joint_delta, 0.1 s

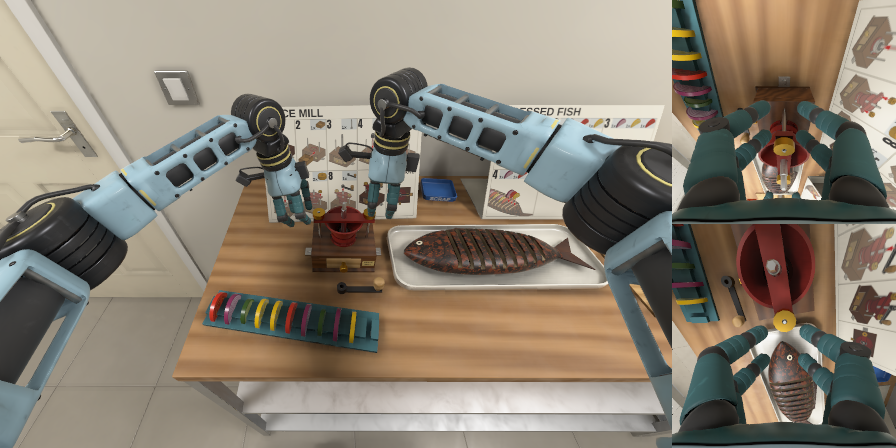R joints 97 20 -92 68 -84 93 -122, 562 -96 170, 0 0 -100, 98 -17 0, 32, tips 18 -24 130, 19 24 131, -19 24 131, -19 -24 131. L joints 81 23 -72 70 -95 92 46, 567 80 139, 0 -21 -98, 100 0 0, 27, tips 18 22 131, 19 -22 131, -19 -22 131, -19 22 131. Torso joints 712. Base. Head 0 46. Camera 136 0 553, 69 0 -72, 0 -100 0

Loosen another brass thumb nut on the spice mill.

R499500500500499499499500i500500499m500500500r500500500 L500499500499500500499501t500500500i500500500m500500500r500499500 B500500500
